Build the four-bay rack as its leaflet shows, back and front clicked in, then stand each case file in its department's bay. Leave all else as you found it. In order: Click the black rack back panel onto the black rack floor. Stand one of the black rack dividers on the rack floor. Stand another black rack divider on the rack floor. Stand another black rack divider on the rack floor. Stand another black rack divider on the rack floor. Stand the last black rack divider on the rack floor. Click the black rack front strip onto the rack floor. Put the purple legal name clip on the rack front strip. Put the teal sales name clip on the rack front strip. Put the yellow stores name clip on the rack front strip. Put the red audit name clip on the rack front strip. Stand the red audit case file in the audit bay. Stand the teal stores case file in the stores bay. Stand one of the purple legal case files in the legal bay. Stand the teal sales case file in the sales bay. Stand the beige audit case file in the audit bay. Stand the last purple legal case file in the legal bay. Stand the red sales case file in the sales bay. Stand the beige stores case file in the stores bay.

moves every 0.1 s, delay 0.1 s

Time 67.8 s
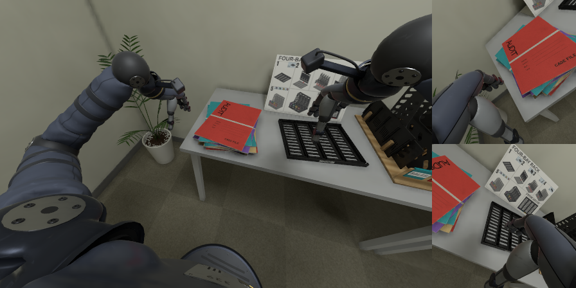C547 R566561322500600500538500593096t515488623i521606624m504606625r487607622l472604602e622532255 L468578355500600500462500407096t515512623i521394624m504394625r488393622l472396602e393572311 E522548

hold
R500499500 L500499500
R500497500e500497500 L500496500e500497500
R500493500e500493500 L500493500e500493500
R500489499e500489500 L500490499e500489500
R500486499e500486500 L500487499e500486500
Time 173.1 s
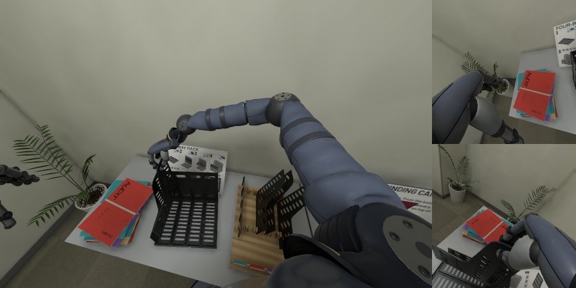C543 R443617340489596476401490507000t515541623i522554625m506552624r490543556l478541551e548551339 L385580289500600500543500410096t515512623i521394624m504394625r488393622l472396602e367574204 E474543

R502511512498499499500i499482491
R502510512498499499500i501479489m499484490
hold
R501501501t500533482i498484492
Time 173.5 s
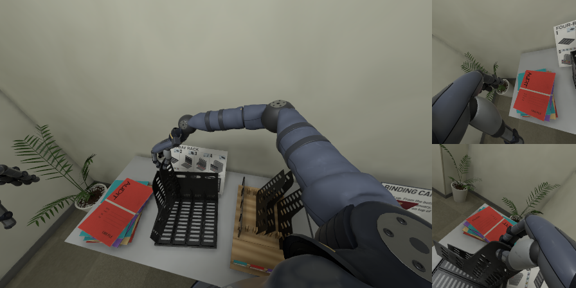C543 R444622344491596472400492506000t515541624i523553624m506551624r490543556l478541551e546556338 L385580289500600500543500410096t515512623i521394624m504394625r488393622l472396602e367574204 E474543

Ri497489495
hold
R500500500
R501502501
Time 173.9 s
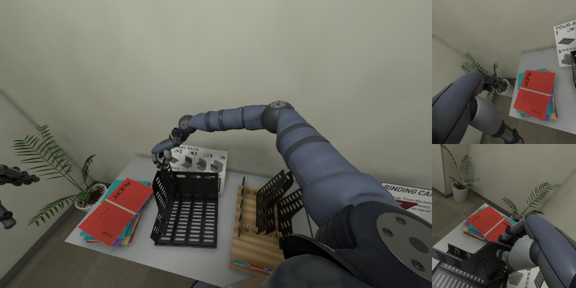C543 R444622345491596473400492505000t515540624i524552624m506552624r490543556l478541551e547557339 L385580289500600500543500410096t515512623i521394624m504394625r488393622l472396602e367574204 E474543

R502504500
R502505500
R502505500
R501505500
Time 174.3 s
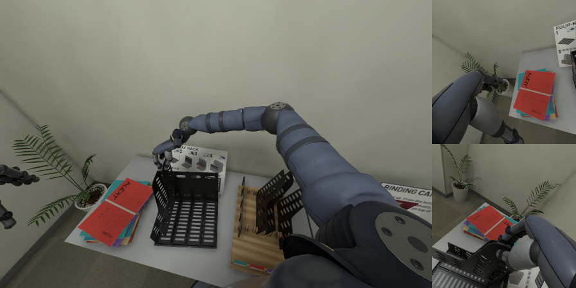C543 R445624345491596472400492506000t515540624i524552624m506552624r490543556l478541551e547558338 L385580289500600500543500410096t515512623i521394624m504394625r488393622l472396602e367574204 E474543

R500505500
R500505499
hold
hold
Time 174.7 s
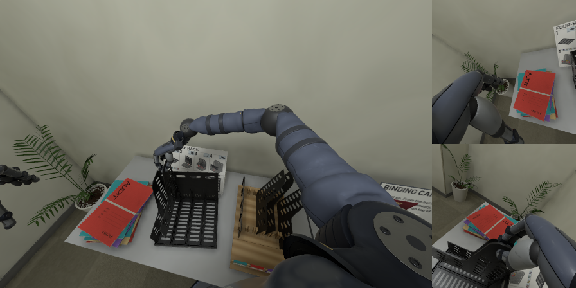C543 R445626345491596473400492506000t515540624i524552624m506552624r490543556l478541551e547559338 L385580289500600500543500410096t515512623i521394624m504394625r488393622l472396602e367574204 E474543

hold
R500510500
R500522501499500500500e493512499
R499529500499500499500i497488494m498482488
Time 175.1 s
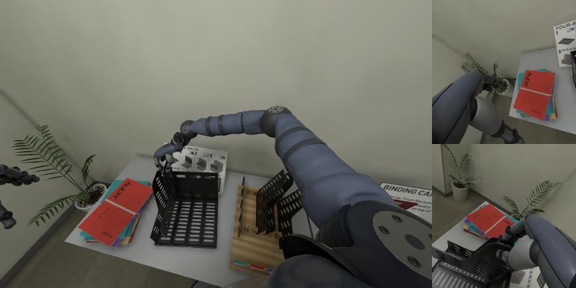C543 R445629345491596472400492506000t515540624i524552624m506552624r490543556l478541551e546561338 L385580289500600500543500410096t515512623i521394624m504394625r488393622l472396602e367574204 E474543

R498531501
R499533501
R499533501499500500500
R500529500
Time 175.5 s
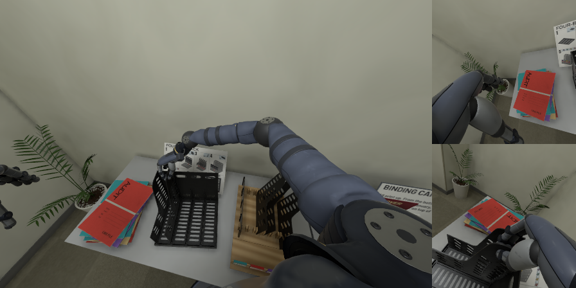C543 R445643345492596471400493505000t515540624i525552624m507552624r490543556l478541551e543569337 L385580289500600500543500410096t515512623i521394624m504394625r488393622l472396602e368574204 E474543

R500522500
R500512501
hold
hold
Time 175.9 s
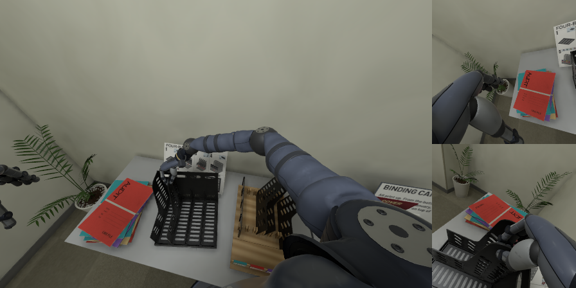C543 R444651345492595471400493506000t515540624i525552624m507552624r490543556l478541551e540577334 L385580289500600500543500410096t515512623i521394624m504394625r488393622l472396602e367574204 E474543

R500499500
Rt502533482i496489495
R500501499
R500504499
R500506499i496487494
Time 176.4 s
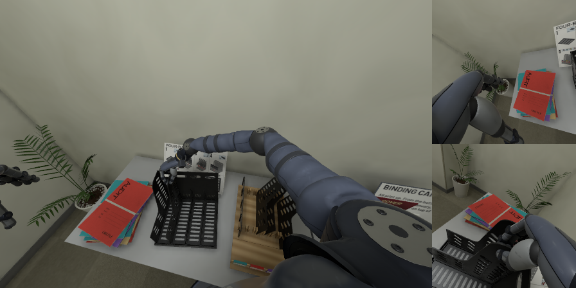C543 R444652345492595471400493506000t515540624i524553624m507552624r490543556l478541551e540577334 L385580289500600500543500410096t515512623i521394624m504394625r488393622l472396602e367574204 E474543

R500505500
R500505500500501500500e497499500
R500505501i498486493e497499500
R500505501500501499500
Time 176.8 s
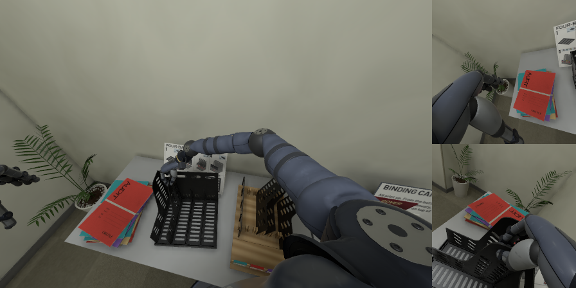C543 R444654345492595471400493506000t514540623i522553624m507552624r490543556l478541551e539578334 L385580289500600500543500410096t515512623i521394624m504394625r488393622l472396602e367574204 E474543

R501506501
Ri496490495m498482488
hold
hold
R500500501
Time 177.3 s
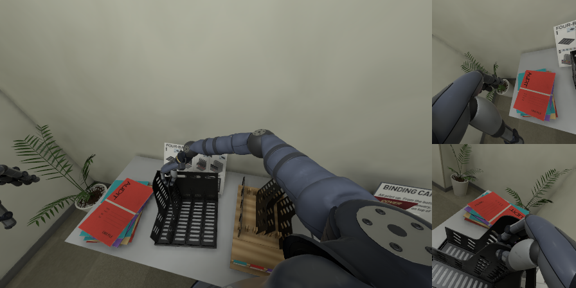C543 R444656345492595471400494507000t515540623i525552624m506552624r490543556l478541551e538579334 L385580289500600500543500410096t515512623i521394624m504394625r488393622l472396602e367574204 E474543

Rt503533482i496488495m499482489
hold
hold
hold
R500500500
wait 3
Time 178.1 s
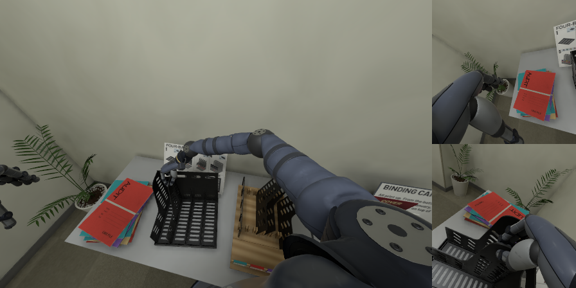C543 R444655345492595471400494507000t515540623i524552624m506552624r490543556l478541551e538579334 L385580289500600500543500410096t515512623i521394624m504394625r488393622l472396602e367574204 E474543

Rt501521491i498492497m499489494
Rt500504499i500499500m500498499
Rt500499500i500501500m500501500
Rt500498500i500503500m501502500
Rt500497500i500504500m500503500
